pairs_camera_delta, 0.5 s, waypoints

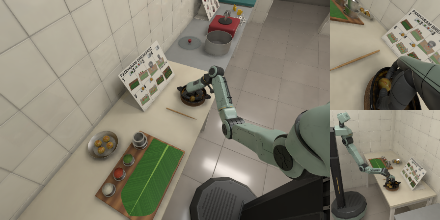R 188 -76 1199, 6 60 80, -98 -10 15, 16, tips 22 31 128, 23 81 130, 8 52 80, -13 50 71. Base. Camera 950, -4 -60 -80

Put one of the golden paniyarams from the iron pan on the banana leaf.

position x=+0 y=-6 z=-8 rotation rx=-0.1 ry=+0.2 rz=-0.1 grip=-15 thumb thumb_x=+0 thumb_y=+4 thumb_z=-1 index index_x=+1 index_y=-4 index_z=-1 middle middle_x=+0 middle_y=+1 middle_z=-2 ring ring_x=+0 ring_y=+1 ring_z=-2
